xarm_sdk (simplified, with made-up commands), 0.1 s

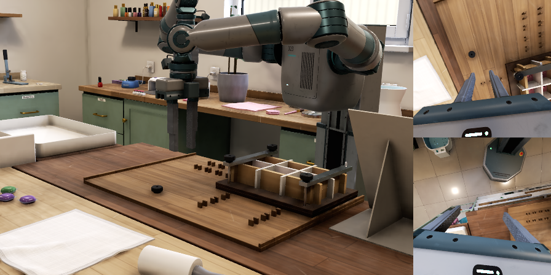R 468 -232 273, 0 0 -100, 0 100 0, 128. L 733 323 143, -1 0 -100, -98 -21 1, 42. Base. Camera 1249 1432 425, -46 -87 -21, -89 46 3
right.set_servo_cartesian([468.0, -232.2, 273.4, -179.9, -0.1, -180.0])
right.set_gripper_position(850)
left.set_servo_cartesian([732.7, 323.0, 143.3, 179.5, 0.3, -77.9])
left.set_gripper_position(278)
base.move(0.0, 0.0, 0.0)

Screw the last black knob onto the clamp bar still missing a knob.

right.set_servo_cartesian([468.0, -232.3, 273.3, -180.0, -0.1, -180.0])
left.set_servo_cartesian([773.5, 280.1, 91.1, 179.8, 0.1, -66.4])
base.move(0.0, -0.1, 0.0)
